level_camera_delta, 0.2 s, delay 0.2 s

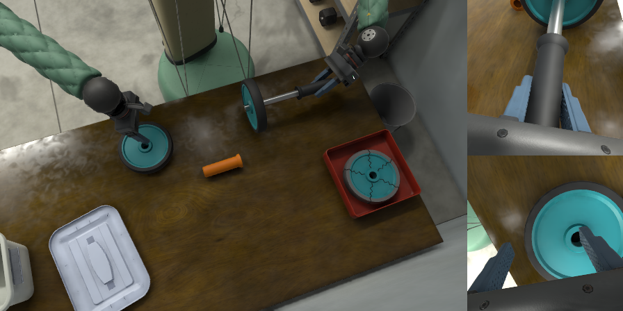R -246 966 410, 30 95 1, 6 -1 -100, 85. L 282 963 538, -70 56 -45, -30 34 89, 34. Base. Camera 1039, 2 95 31, 100 -2 0

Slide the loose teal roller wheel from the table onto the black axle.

R488528503500500504500 L500500500500500500490 B500500500
